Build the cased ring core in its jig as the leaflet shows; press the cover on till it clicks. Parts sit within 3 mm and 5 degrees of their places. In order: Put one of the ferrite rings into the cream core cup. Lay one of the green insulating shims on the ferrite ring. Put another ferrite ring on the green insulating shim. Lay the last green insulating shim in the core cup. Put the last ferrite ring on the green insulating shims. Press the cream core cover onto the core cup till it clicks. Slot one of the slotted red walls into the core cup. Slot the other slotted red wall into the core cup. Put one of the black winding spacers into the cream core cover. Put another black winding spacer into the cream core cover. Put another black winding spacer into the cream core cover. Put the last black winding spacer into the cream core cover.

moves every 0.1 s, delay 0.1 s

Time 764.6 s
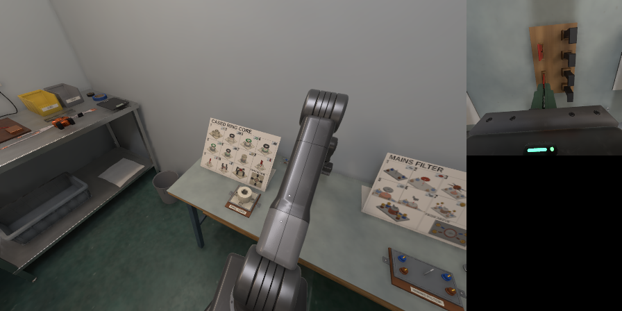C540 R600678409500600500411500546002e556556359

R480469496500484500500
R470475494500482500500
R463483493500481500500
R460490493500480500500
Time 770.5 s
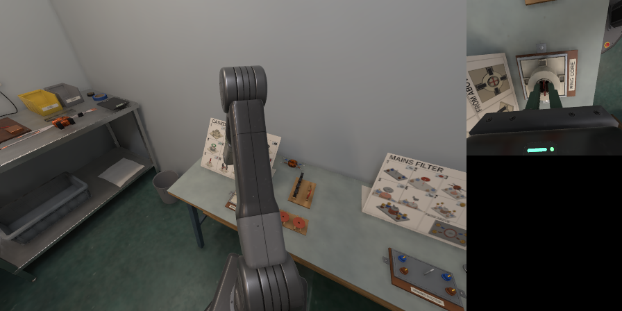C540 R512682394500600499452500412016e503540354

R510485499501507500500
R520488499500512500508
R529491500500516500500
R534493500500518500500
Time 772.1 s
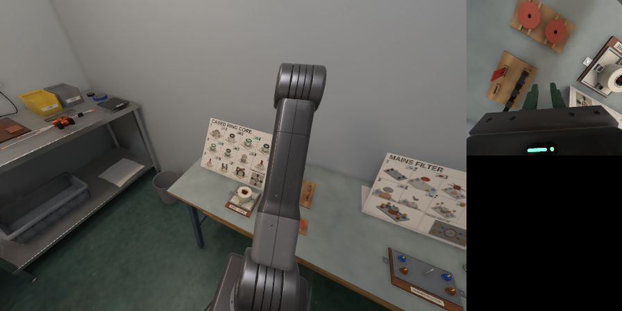C540 R564673396500600500400500491024e534538351

R536499500500519500500
R536499500501519500500
R535499501501519499500
R534500500500519499500
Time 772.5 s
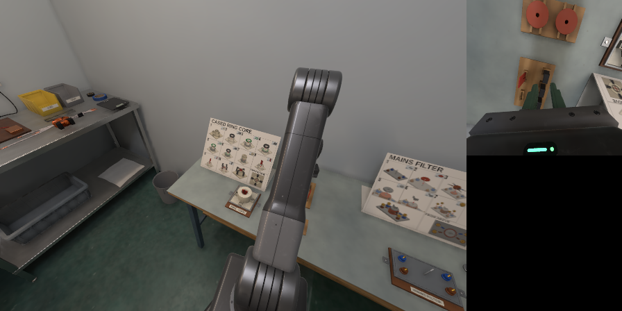C540 R579673397500600500402500520024e543541351

R532502500500518500500
R528503500500515500500
R518505500500511500500
R510505500500507499500
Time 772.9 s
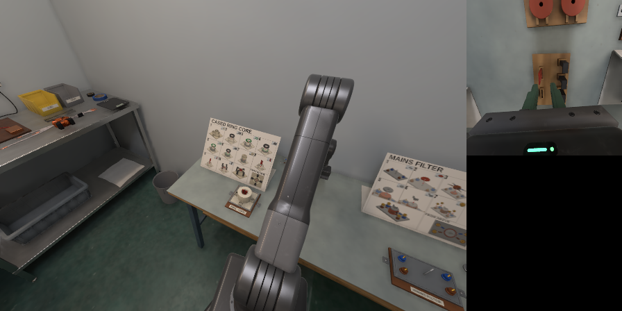C540 R592674397500600500410500543024e551545352

hold
R501501500500501500500
hold
R499499499
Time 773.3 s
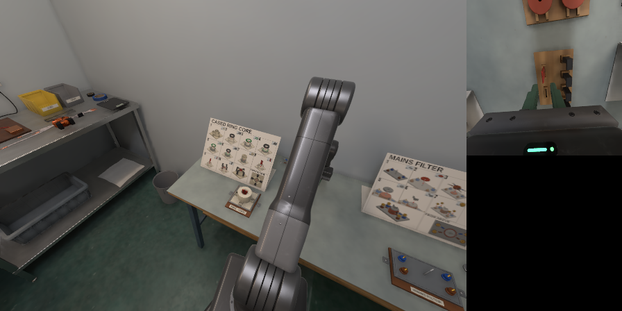C540 R594675397500600500412500548024e553546352

R499499499
R499503499
R500508499
R500513500
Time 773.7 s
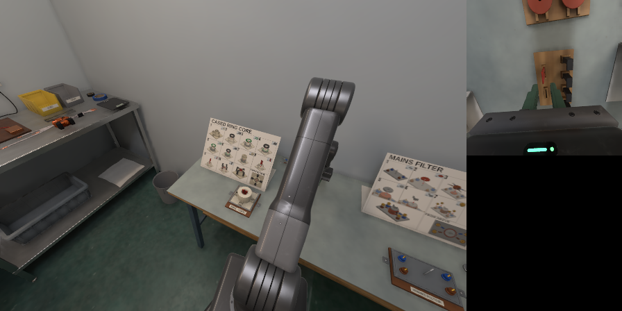C540 R594677397500600500412500548024e553547353

R499515500
R499512499
R499507499
R499504499
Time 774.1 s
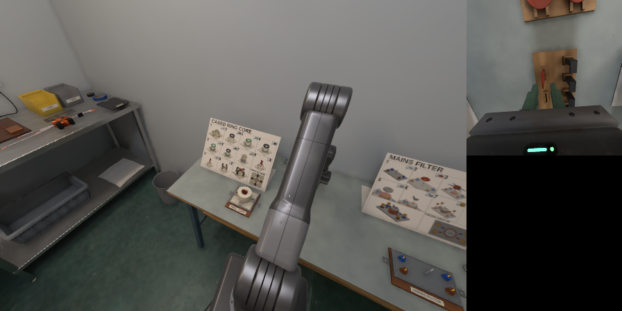C540 R594682397500600500412500548024e554550355

R499503499
hold
hold
R500499499500500500476
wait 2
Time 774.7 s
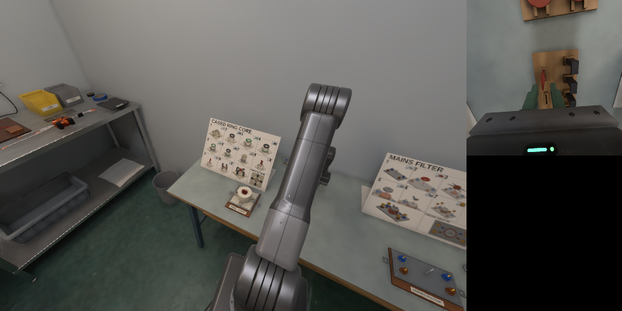C540 R594683397500600500412500547024e555551356

hold
hold
hold
hold
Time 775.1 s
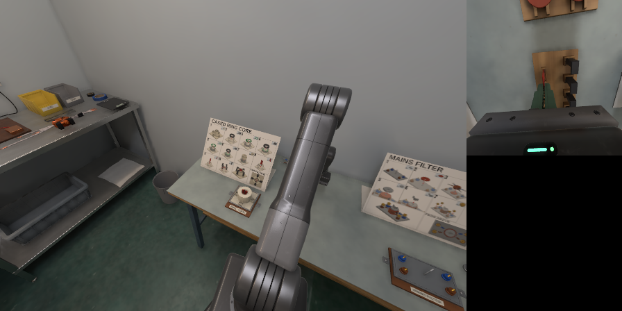C540 R594683397500600500412500548002e555551356

hold
hold
hold
R498499500
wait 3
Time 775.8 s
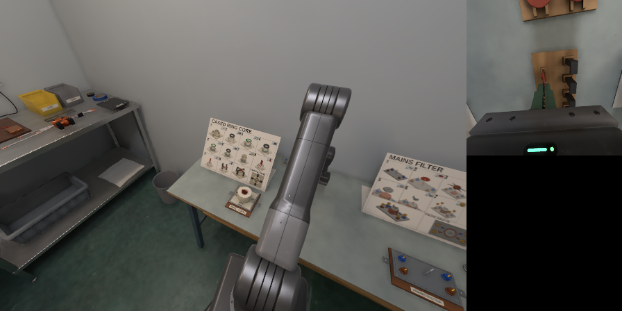C540 R594683397500600500412500548002e555551356

R500492499
R499484499
R497475499
R493470499
R484470499
